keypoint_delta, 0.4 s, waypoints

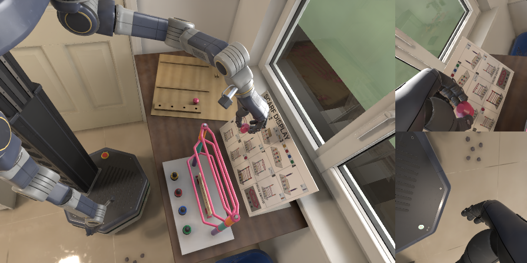R -397 1192 196, -76 58 29, 41 78 -48, 96, tips 15 -12 123, 21 106 124, 4 106 125, -13 107 122, -28 104 102. L 225 581 381, -2 100 -1, -92 -1 39, 23, tips 16 -27 124, 21 -65 126, 4 -65 125, -13 -60 121, -28 -62 109. Base. Camera 1656, 10 85 52, 99 -12 0

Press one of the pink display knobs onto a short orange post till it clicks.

R500500500500500500500500501t500500500 L470460361517501496486500503t500491498i500506499m501505498r500499500l500500500 B500500500
